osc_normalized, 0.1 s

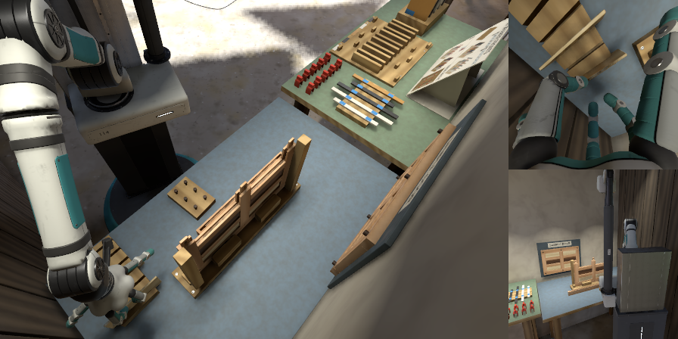R 612 -131 136, 0 0 -100, 93 37 0, 38, tips 0 -27 146, 113 -36 129, 16 21 147, -16 22 147, -112 -36 129. Base. Camera 845 70 934, -46 27 -85, 44 89 5

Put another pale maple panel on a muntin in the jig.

[-0.001, -0.001, -0.003, 0.000, 0.000, 0.000, 0.52, 0.000, 0.000, 0.000, 0.000, 0.000, 0.000, 0.000, 0.000, 0.000, 0.000, 0.000, 0.000, 0.000, 0.000, 0.000, 0.000, 0.000, 0.000]
